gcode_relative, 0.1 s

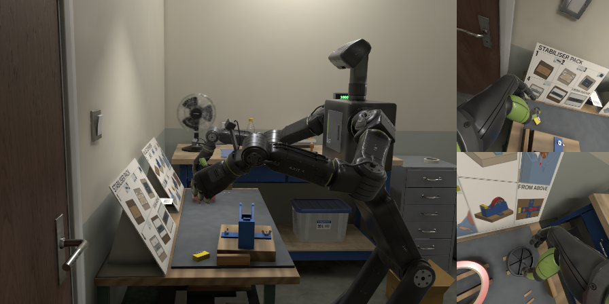R 574 -507 84, -14 21 -97, 61 -75 -25, 54, tips 15 12 124, 24 81 125, 6 82 125, -10 40 66, -21 39 60. L 588 369 254, 11 -78 -61, -93 -30 23, 8, tips 15 -30 124, 15 -63 125, 7 -44 74, -10 -40 66, -21 -39 59. Base. Camera 613 1512 556, -8 -98 -17, -100 8 2

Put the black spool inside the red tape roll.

T1 G91 G1 X0.0 Y1.0 Z0.0 A0.0 B0.0 C0.0 S54.1
